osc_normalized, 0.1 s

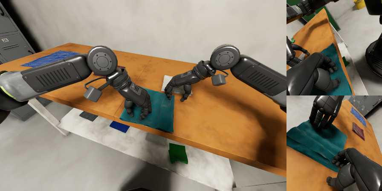R 494 -232 899, -2 -6 -100, 49 87 -7, 40, tips 15 19 125, 21 74 126, 4 74 125, -12 74 121, -27 77 109. L 423 -40 898, 2 7 -100, 31 95 7, 20, tips 15 -29 124, 21 -64 126, 4 -65 125, -13 -65 121, -27 -67 109. Head -10 30. Camera 203 -17 1213, 71 -15 -69, -16 -99 4

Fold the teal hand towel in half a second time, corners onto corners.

[-0.021, 0.017, 0.055, 0.006, 0.016, -0.014, 0.40, 0.000, 0.000, 0.000, 0.000, 0.000, 0.000, 0.000, 0.000, 0.000, 0.000, 0.000, 0.000, 0.000, 0.000, 0.000, 0.003, -0.001, -0.002, 0.000, 0.000, 0.000, 0.53, 0.000, 0.000, 0.000, 0.000, 0.000, 0.000, 0.000, 0.000, 0.000, 0.000, 0.000, 0.000, 0.000, 0.000, 0.000, 0.000, 0.000]
